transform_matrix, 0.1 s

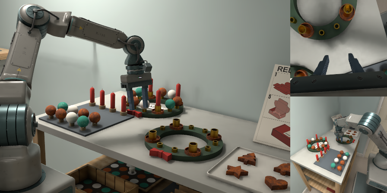R 546 -71 98, -5 -18 -98, -95 31 -1, 52. Base. Camera -449 -787 491, 79 55 -28, 58 -82 3
matrix: -0.304 -0.951 -0.049 0.546 -0.934 0.308 -0.182 -0.071 0.188 -0.009 -0.982 0.098; gripper: 0.052
base: 0.000 0.000 0.000

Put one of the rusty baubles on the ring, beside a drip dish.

matrix: -0.144 -0.989 -0.027 0.534 -0.966 0.146 -0.212 -0.050 0.214 -0.004 -0.977 0.098
